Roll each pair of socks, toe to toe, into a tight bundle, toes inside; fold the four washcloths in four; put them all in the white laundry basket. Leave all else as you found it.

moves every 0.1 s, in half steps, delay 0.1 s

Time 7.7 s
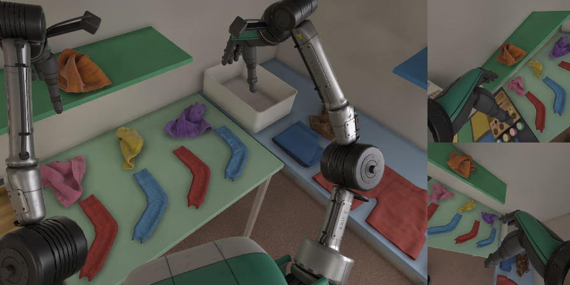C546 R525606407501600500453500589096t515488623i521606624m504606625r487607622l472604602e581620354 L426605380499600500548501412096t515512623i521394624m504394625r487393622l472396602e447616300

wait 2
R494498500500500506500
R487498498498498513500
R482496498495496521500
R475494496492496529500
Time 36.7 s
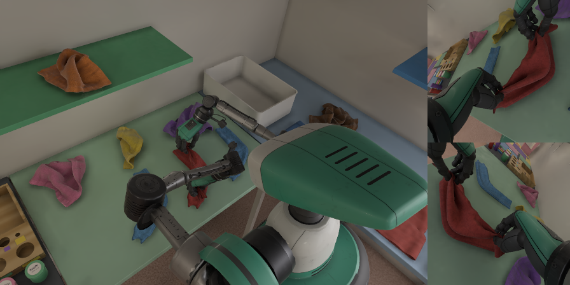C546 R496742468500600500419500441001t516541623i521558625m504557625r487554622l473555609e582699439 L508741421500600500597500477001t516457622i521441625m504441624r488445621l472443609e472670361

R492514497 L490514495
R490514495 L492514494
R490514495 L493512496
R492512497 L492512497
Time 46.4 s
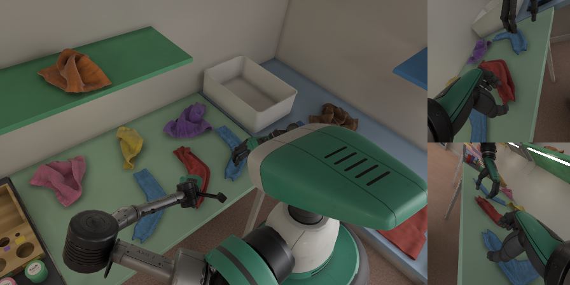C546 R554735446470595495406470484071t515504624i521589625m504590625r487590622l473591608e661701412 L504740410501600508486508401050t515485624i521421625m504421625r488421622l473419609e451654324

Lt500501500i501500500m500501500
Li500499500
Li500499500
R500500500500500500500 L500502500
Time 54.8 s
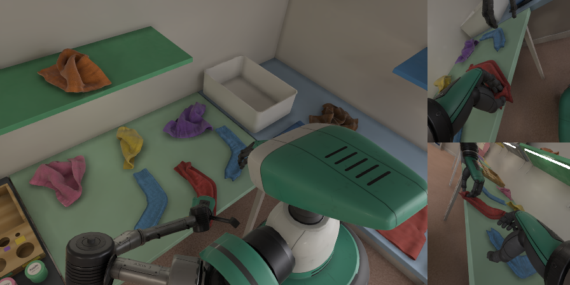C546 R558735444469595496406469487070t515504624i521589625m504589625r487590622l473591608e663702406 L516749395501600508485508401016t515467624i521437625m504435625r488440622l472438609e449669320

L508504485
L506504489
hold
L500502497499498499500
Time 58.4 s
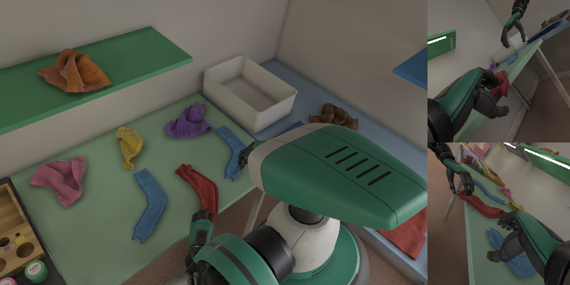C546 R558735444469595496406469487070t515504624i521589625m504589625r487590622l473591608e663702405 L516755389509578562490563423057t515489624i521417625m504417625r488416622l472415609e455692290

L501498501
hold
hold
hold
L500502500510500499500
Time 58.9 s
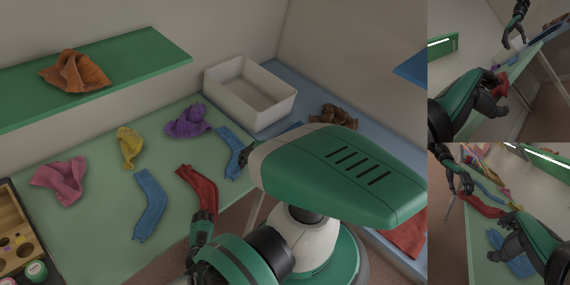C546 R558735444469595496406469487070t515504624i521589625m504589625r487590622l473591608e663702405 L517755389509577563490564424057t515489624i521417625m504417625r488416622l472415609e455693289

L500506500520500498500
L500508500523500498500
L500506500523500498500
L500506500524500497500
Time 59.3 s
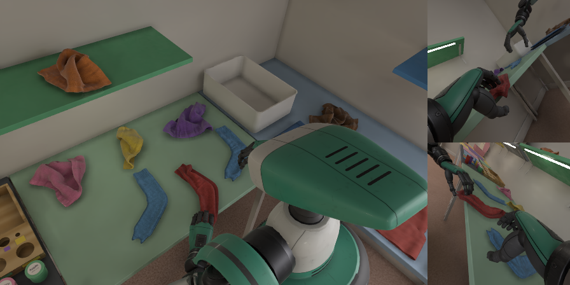C546 R558735444469595496406469487070t515504624i521589625m504589625r487590622l473591608e663702405 L516755390510569572491572431057t515489624i521417625m504417625r488416622l472415609e456695290

L501508499524500497500
L503508500524500497500
L501506501521500496500t500497500i500503500m500502500r500503500l500502500
Lt500495500i500502500m500501500r500506500l500506500
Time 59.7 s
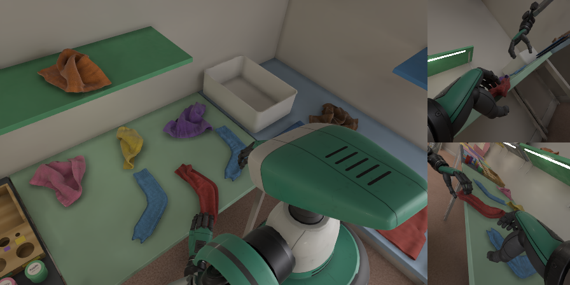C546 R558735444469595496406469487070t515504624i521589625m504589625r487590622l473591608e663702405 L517756390511555583492583445057t515489624i521417625m504417625r488416622l472415609e458700293

L500496503504500499500t500497500m500502500r500502500l500501500
L500494503i500501500m500500501r500505500l500504500
L500494503t500495500i500503500m500502500l500504500
L500494503t500499500i500502500m500502500r500502500l500501500
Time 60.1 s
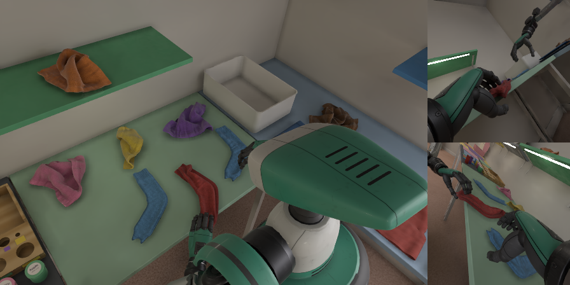C546 R558735444469595496406469487070t515504624i521589625m504589625r487590622l473591608e663702405 L517756390512550586493587450052t515486624i521419626m504419625r488421622l472418610e458702294

L500494503t500496500i500505500m500505500r500505500l500504500
L500494503t500496500i500505500m500505500
Li500505500m500507500r500505500
L501496501t500496500i500506500r500504500l501504500
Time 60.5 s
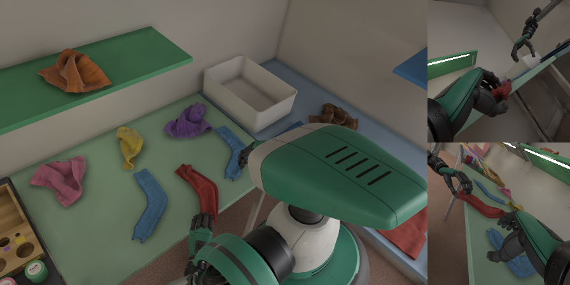C546 R558735444469595496406469487070t515504624i521589625m504589625r487590622l473591608e663702405 L517755391512550586493587450043t515482624i521424626m504423625r488426622l472423610e458702294

L500494503t500496500i500506500m500505500r500505500l501504500
L500494503t500496500i500506500m500505500r500505500l500504500
L500494503t500496500i500506500m500505500r500505500l500504500
L500494503t500496500i500506500m500505500r500505500l500505500
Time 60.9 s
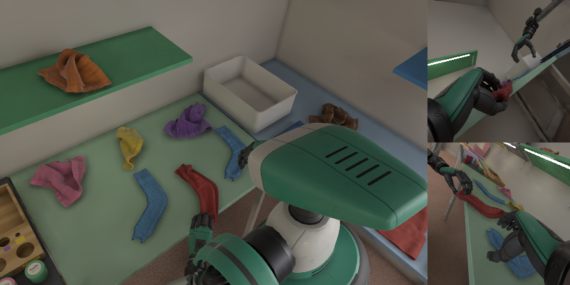C546 R558735444469595496406469487070t515504624i521589625m504589625r487590622l473591608e663702405 L517754392512550586493586450032t515477624i521431626m504430625r488432622l473428610e458701294

L500494503t500493500i500506500m500505500r500506500l500505500
L501494501t500495500i500505500m500505500l500505500
L501494501t500495500i500506500m500505500r500505500l500506500
L500494503t500496500m500505500r500504500l500506500
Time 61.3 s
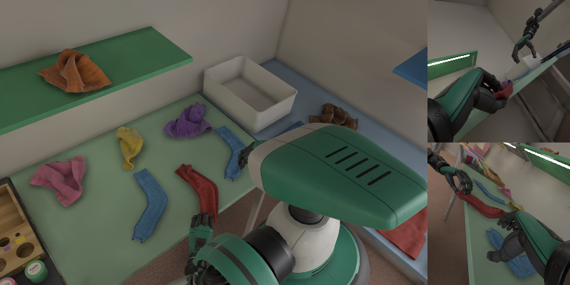C546 R558735444469595496406469487070t515504624i521589625m504589625r487590622l473591608e663702405 L517753392512550586493586450019t515471625i521438626m504436625r488438622l472434610e458701294

L501494504t500495500i500506500m500505500r500506500l500506500
L501494504t500495500i500506500m500505500r500506500l500506500
L501494501t500495500i500506500m500505500r500506500l500506500
Lt500495500i500507499m500505500r500506499l500506500
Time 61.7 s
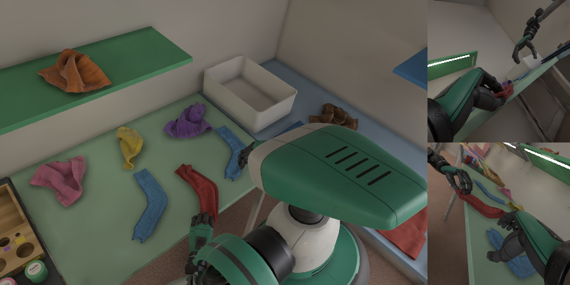C546 R558735444469595496406469487070t515504624i521589625m504589625r487590622l473591608e663702405 L517752393512550586493587450007t515466625i521445626m504442625r488445622l472441610e458701294

Lt499495500i500507498m500505500r500506499l500506499
Lt499494500m500505500r500505500l501506499
Lt500492499m500506499r500503500
Lt501494498i500502499m500504499
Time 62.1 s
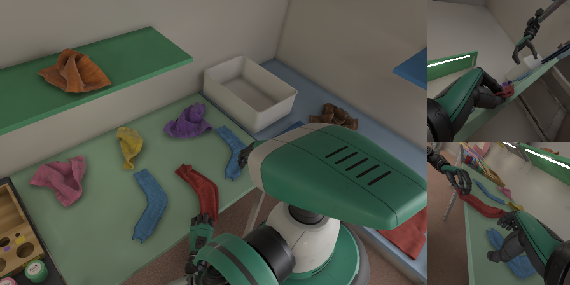C546 R558735444469595496406469487070t515504624i521589625m504589625r487590622l473591608e663702405 L517751393512550586493587450001t514464626i521449626m504448626r488451622l472449609e458700294

Lt501489496i499506498m500503498
Lt502484495i499509497m500504498
Lt502480493i499511496m500505497
hold
hold
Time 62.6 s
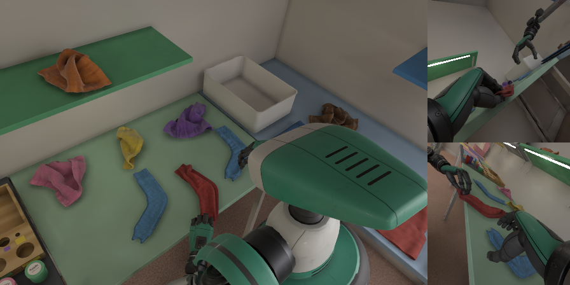C546 R558735444469595496406469487070t515504624i521589625m504589625r487590622l473591608e663702405 L517751393512550586493587450000t514462625i522448626m503449626r487453622l473451609e458700294

hold
L500496503486500502500e492484497
L500492506472500505500
L500490506464500506500
L501490504464500506500
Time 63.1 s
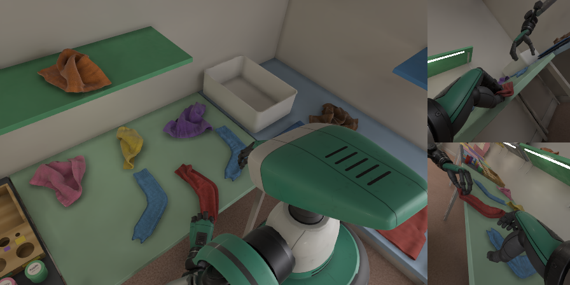C546 R558735444469595496406469487070t515504624i521589625m504589625r487590622l473591608e663702405 L517751393511561578491579439000t514462625i522448626m503449626r488453622l473451609e456698293

L501490504464500506500
L501490504466500504500
L501490504466502504500
L501492504464502506500
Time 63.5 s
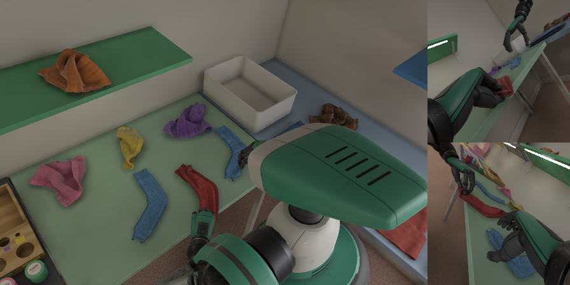C546 R558735444469595496406469487070t515504624i521589625m504589625r487590622l473591608e663702405 L517749394508579560489561421000t514462625i522448626m503449625r488453622l473451609e454692292

L501494504467500506500
L501494504469500505500
L503496503470500503500e485462552
L500496503472500505500
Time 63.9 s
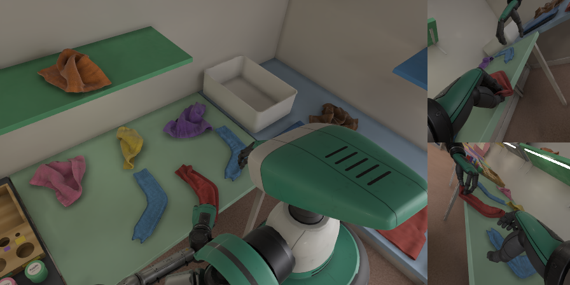C546 R558735444469595496406469487070t515504624i521589625m504589625r487590622l473591608e664702405 L517748394506591540487540409000t514462625i522448626m503449625r488453622l473451609e451686299

L500496503472500505500
L501496504472500505500
L501496504470500506500
L501496504470500506500
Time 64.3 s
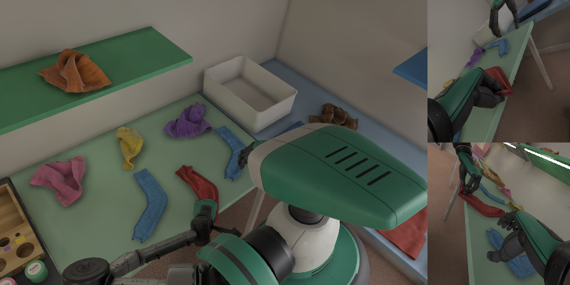C546 R558735444469595496406469487070t515504624i521589625m504589625r487590622l473591608e664702405 L517748395503598521486521403000t514462625i522448626m503449625r488453622l473451609e449678310

L501496504472500505500
L501496504472500505500
L500496506472500505500
L501496504472500505500e514460553
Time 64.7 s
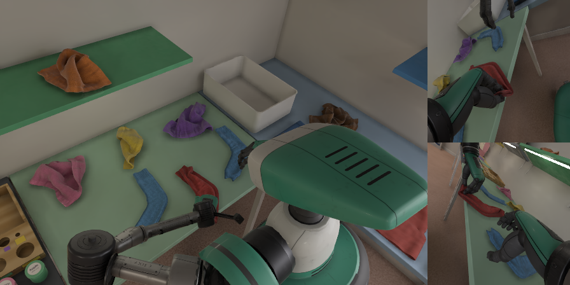C546 R558735444469595496406469487070t515504624i521589625m504589625r487590622l473591608e663702406 L517747395499600500485499401000t514462625i522448626m503449625r488453622l473451609e449670321

L501498504472498505500
L501498504472498505500
L503496506473500503500
L501496507473500503500
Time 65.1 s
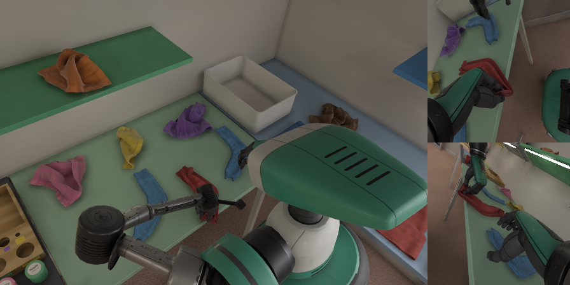C546 R558735444469595496406469487070t515504624i521589625m504589625r487590622l473591608e664702406 L517747395497598479487479403000t514462625i522448626m503449625r488453622l473451609e453662332

L501498504472500505500e521480543
L501498504472500505500
L501498504472500505500
L503498506473500503500
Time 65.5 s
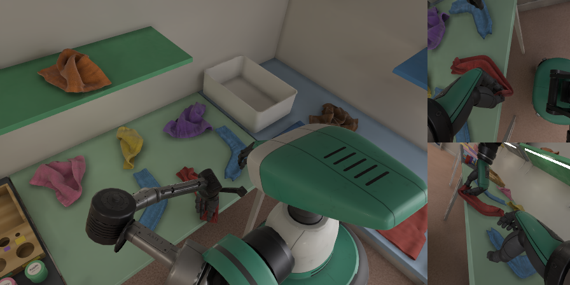C546 R558735444469595495406469487070t515504624i521589625m504589625r487590622l473591608e663703406 L518746396494591459487459410000t514462625i522448626m503449625r488453622l473451609e457659341

L501500504470500503500
L501498504466500504500
L501498507464500506500
L501498507466500507500
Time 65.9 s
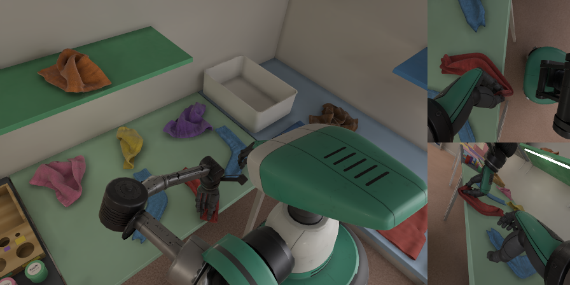C546 R558735444469595496406469487070t515504624i521589625m504589625r487590622l473591608e663703406 L518745396492579439489438422000t514462625i522448626m503449625r488453622l473451609e462660350

L503498506467502506500e540508542
L501500504466502504500
L501500504466500504500
L503502503467500506500
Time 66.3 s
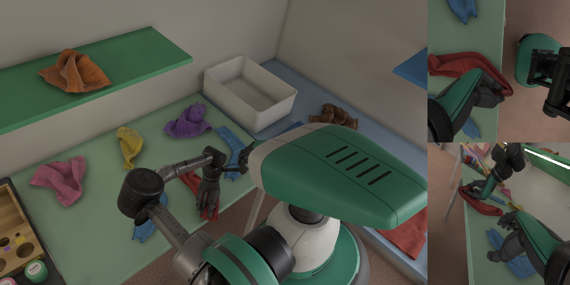C546 R558735444469595496406469487070t515504624i521589625m504589625r487590622l473591608e663702406 L518745396489560421491420441000t514462625i522448626m503449625r488453622l473451609e470662359

L501498504480500505500
hold
L499500499500500500500
hold
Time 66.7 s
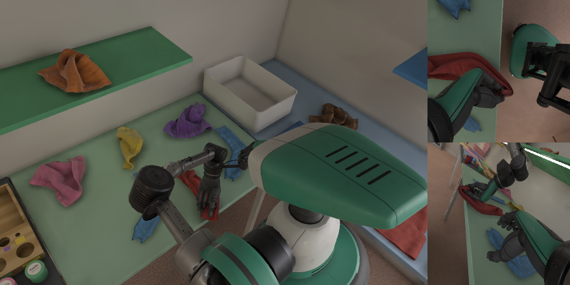C546 R558735444469595495406469487070t515504624i521589625m504589625r487590622l473591608e663702406 L518744397488550414493413451000t514462625i522448626m503449625r488453622l473451609e476666364

hold
hold
L500498500503500500500t503483494i498509496m501503498r500499500l499499501
L499498501506500500500t502489497i498505498m501501499r500497500l499497501
L500498503507500499500t501500499i499494501m501494500r500493500l499492500
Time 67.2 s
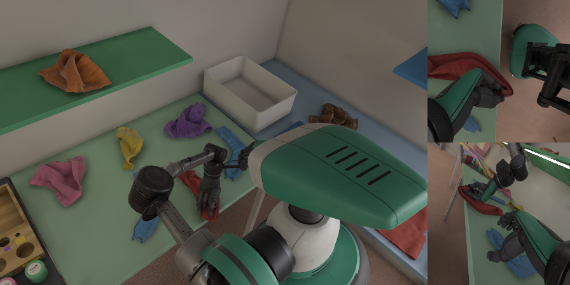C546 R558735444469595495406469487070t515504624i521589625m504589625r487590622l473591608e663702405 L518744397488550414493414450000t514462625i522448626m503449625r488453621l473451609e475665364

L501498501507500499500t501499499i499498499m500498500l500494500
L500498500506500500500t502505499i500490500m500492500r500492500l500493500
L499498501506500500500t501502500i500497499m500498500r500496500l501496500
L500498500506500497500t501507500i500493499m500493500r500492500l501494500
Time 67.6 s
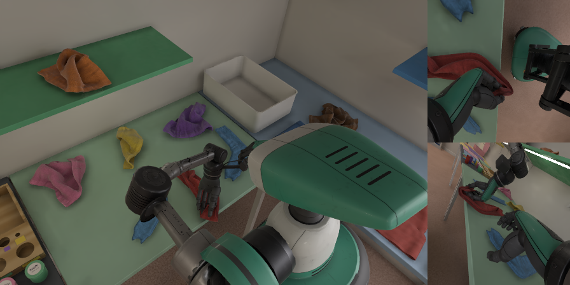C546 R558735444469595495406469487070t515504624i521589625m504589625r487590622l473591608e663702405 L518744397488554417493416446003t514462624i521444626m504444625r488445621l472444609e474664362

L500498500507500499500t500503500i500499499m500498500r500496500
L500496503514500498500t500505500i500496500m500495500r500494500l500493500
L501496504524500497500i500498500m500498500l500496500
L500496503527500497500t500504500i500497500m500496500r500496500l500496500
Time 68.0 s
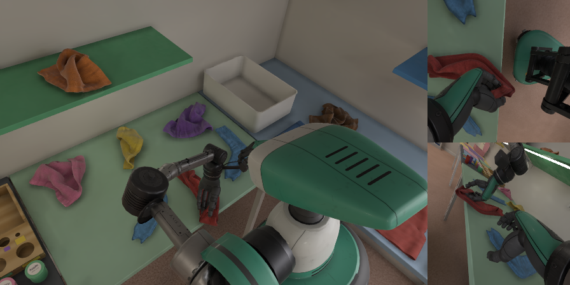C546 R558735444469595495406469487070t515504624i521589625m504589625r487590622l473591608e663702405 L518744398489560421492420440014t515468624i521438625m504439625r488439621l473437609e472663360

L500496503527500497500i500498500e475478474
L500496503527500494500t500503500i500498500m500497500r500497500l500497500
L498496504528500495500t500503500i500497500m500497500r500497500l500497500
L498496504528500495500
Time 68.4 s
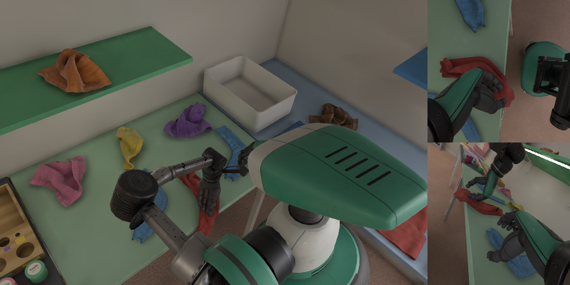C546 R558735444469595495406469487070t515504624i521589625m504589625r487590622l473591608e663702405 L518744399490575435489434425021t515471624i521435625m504435625r488435621l473433609e466659355

L500496503527498497500t500503500i500497500m500498500r500498500l500497500
L500496503526498495500t500502500
L501498501527500494500m500499500
L500500500531500495500
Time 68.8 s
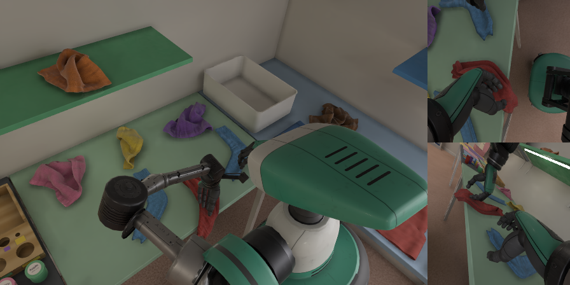C546 R558735444469595495406469487070t515504624i521589625m504589625r487590622l473591608e663702405 L518743401493587452488451414027t515474624i521432625m504432625r487432621l473429609e461657348

L499502499531500495500m500499500r500499500
L499502499531500495500
L500504497531500495500e479508462
L500504497533500494500
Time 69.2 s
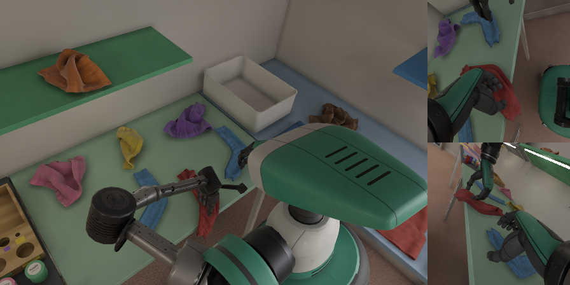C546 R558735444469595495406469487070t515504624i521589625m504589625r487590622l473591608e663702405 L518744402496596473487473405028t515475624i521432625m504431625r487431621l473429609e456658340

L500504497533500494500t500501500i500499500l500499500
L499504496531500495500
L500504497531500495500
L500504497533500494500
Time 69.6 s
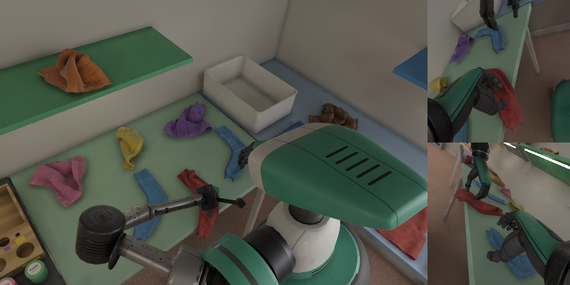C546 R558735444469595495406469487070t515504624i521589625m504589625r487590622l473591608e663702405 L518745402499600497486497401029t515475624i521431625m504431625r487431621l473428609e452663331

L500504497531500495500
L499502499520500498500
hold
hold
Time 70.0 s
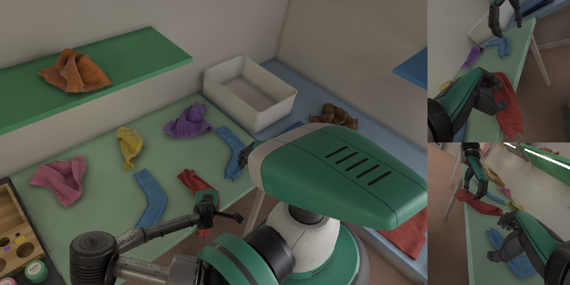C546 R558735444469595496406469487070t515504624i521589625m504589625r487590622l473591608e663702405 L518746402502599517486517402030t515476624i521431625m504431625r487431621l473428609e450672322

hold
L501504501494500500500
L501508501487500501500
L500510503484500504500e506478533
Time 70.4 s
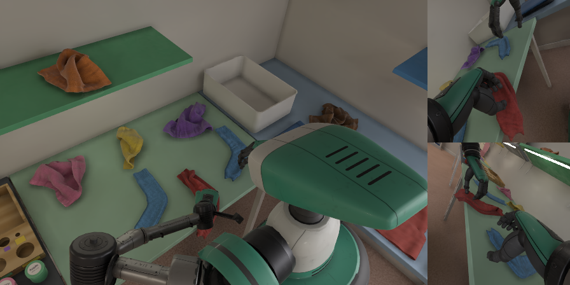C546 R558735444469595496406469487070t515504624i521589625m504589625r487590622l473591608e663702405 L518746402502599516486516402030t515476624i521431625m504431625r487431621l473428609e450672322

L501510504484500504500e507476534
L501510504486500502500
L500508503486500502500
L500506500490500501500
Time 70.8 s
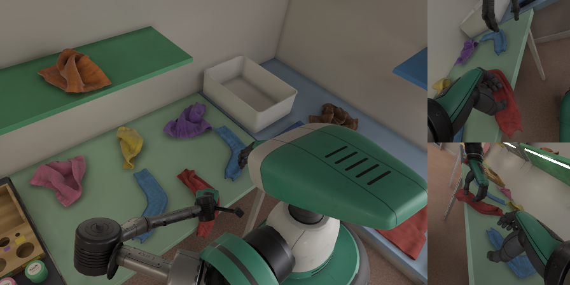C546 R558735444469595496406469487070t515504624i521589625m504589625r487590622l473591608e664702405 L518748403501600504486504401030t515476624i521431625m504431625r487431621l473428609e451668329

L500502500
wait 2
L500502500m500499500
L500502506i500501501
L501502510
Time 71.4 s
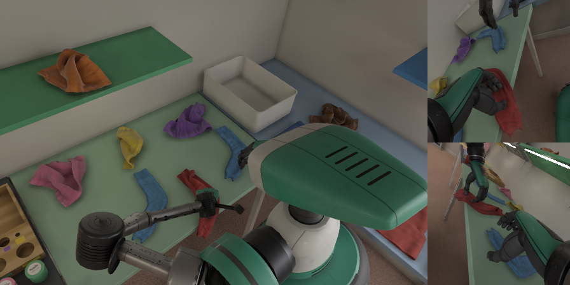C546 R558735444469595496406469487070t515504624i521589625m504589625r487590622l473591608e664702405 L518749403500600500486500401030t515476624i521431625m504431625r487431621l473428609e452667331

L502500514t501500501m500499501
L502502514
L501502516i500498500
L502502514
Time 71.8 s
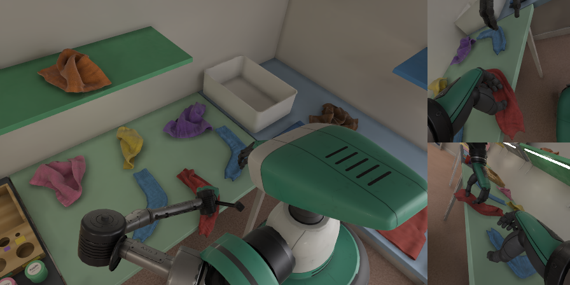C546 R558735444469595496406469487070t515504624i521589625m504589625r487590622l473591608e663702405 L519749405500600500486500401029t515476625i521432626m504431625r487431621l473428609e453667333

L502502514m500498501
L502502514t500499499
L501502516
L501502516i500498500
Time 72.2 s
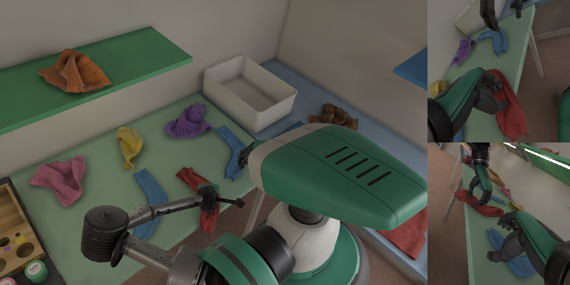C546 R558735444469595496406469487070t515504624i521589625m504589625r487590622l473591608e663702405 L519749408500600500486500401029t515476625i521431626m504431626r487431621l473428609e454667335

L502502514
L504502513
L503502509m500498500
hold
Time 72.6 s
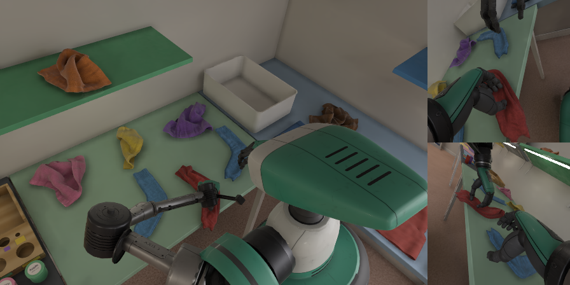C546 R558735444469595496406469487070t515504624i521589625m504589625r487590622l473591608e664702405 L520749411500600500486500401029t515475624i521430625m504431626r487431621l473428609e455667338

hold
hold
L500488497506502500500t500502500i500498500m501497500r500498500l500498500
L497476494510502499500t499504500i500496500m501495500r500497500l500497500
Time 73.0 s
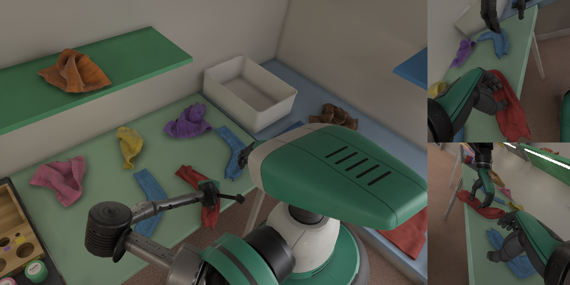C546 R558735444469595496406469487070t515504624i521589625m504589625r487590622l473591608e664702405 L520749412500600500486500401030t515475624i521430625m504430625r487431621l473428609e455667338

L496474490513500499500i500497500m500497500r500497500
L498480483513500499500t500504500i500498500r500497500l500497500
L497488470516500496500t500503500i500498500m499499500r500496500l500497500
L494494462520500495500t500503500i500498500m500498500l500497500
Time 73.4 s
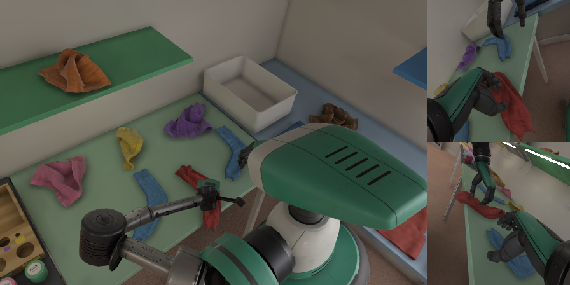C546 R558735444469595495406469487070t515504624i521589625m504589625r487590622l473591608e664702405 L519744410500600508486508401037t515479624i521427625m504426625r487427621l472425609e453668332

L493502452523500495500t500504500i500496500m500496500r500496500l500496500
L492506447524500497500t500503500i500498500m500498500r500498500l500498500
L492508445524500497500t500505500i500495500m500495500r500495500l500495500e493536411
L495508445521500496500t500502500i500498500m500498500r500498500l500498500
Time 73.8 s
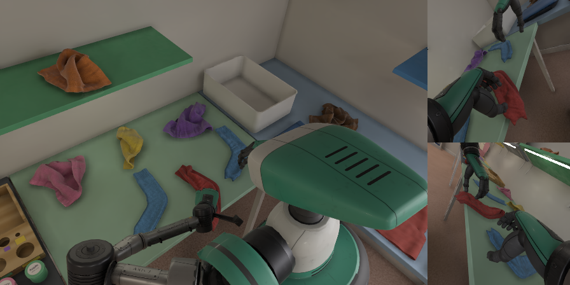C546 R558735444469595495406469487070t515504624i521589625m504589625r487590622l473591608e663702405 L518744401503597525486525404045t515483624i521423625m504423625r487423621l472421609e449676316

L493508449521500496500t500506500i500494500m500494500r500494500l500495500
L493508460519500496500l500496500
L496506479
hold
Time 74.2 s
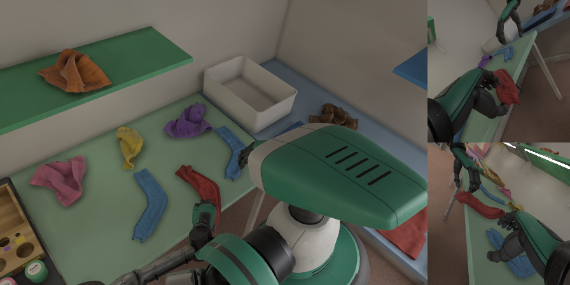C546 R558735444469595495406469487070t515504624i521589625m504589625r487590622l473591608e663702405 L517745391505592539487540409055t514488624i521418625m504418625r487417622l472415610e450681297

hold
hold
hold
hold
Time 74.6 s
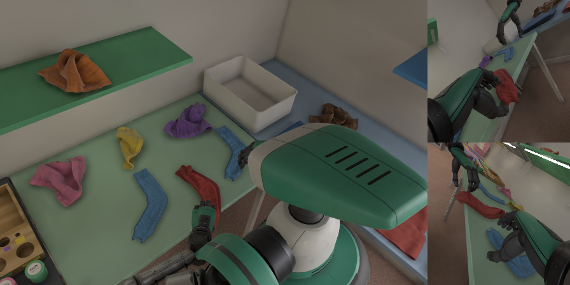C546 R558735444469595495406469487070t515504624i521589625m504589625r487590622l473591608e664702405 L517746390506592540487540409058t514490624i521417625m504417625r487416621l472414610e450682296

R497500503 L497498503 B499500500
R496500507 L496498507 B496500500
R493498510 L491500511 B493500500
R490498512 L490500512 B491500500
R487498515 L487498515 B489500500
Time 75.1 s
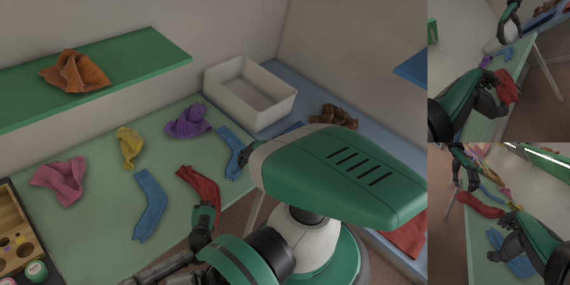C546 R557735444469595495406469487070t515504624i521589625m504589625r487590622l473591608e664702406 L517746390506592540487540409058t514490624i521417625m504417625r487416621l472414610e451682295

R484498521 L485498519 B487500500
R482500522 L482498522 B486500500
R482500522 L482500522 B485500500
R482498522 L481500523 B485500500
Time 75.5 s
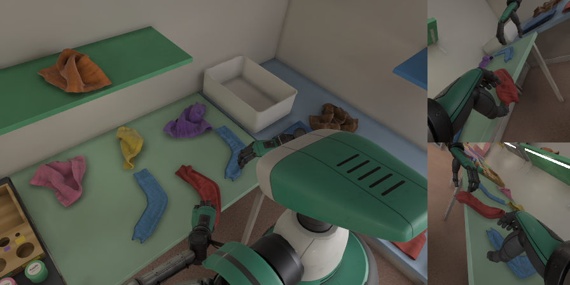C546 R557735444469595495406469487070t515504624i521589625m504589625r487590622l473591608e665700408 L517746390506592540487540409058t514490624i521417625m504417625r487416621l472414610e454681293

R482498522 L482498522e497490514 B485500500
R484500521 L482498522 B486500500
R484500521 L485500519 B487500500
R487498518 L485500516 B489500500
